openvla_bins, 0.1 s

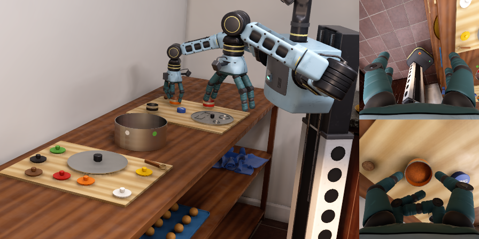R -35 -101 2628, -7 95 30, 51 29 -81, 61, tips 19 -39 131, 19 38 131, -19 -19 83, -19 6 118. L 141 -54 1605, -6 95 31, -78 -24 58, 112, tips 19 66 131, 19 -66 131, -19 -66 131, -19 66 131. Base. Camera 1536, 6 -95 -30

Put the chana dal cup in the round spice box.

128 128 128 129 128 128 139 128 128 128 128 128 128 128 128 128 128 128 128 128 128 128 128 128 128 255 128 128 128 128 128 128 128 128 128 128 128 128 128 128 128
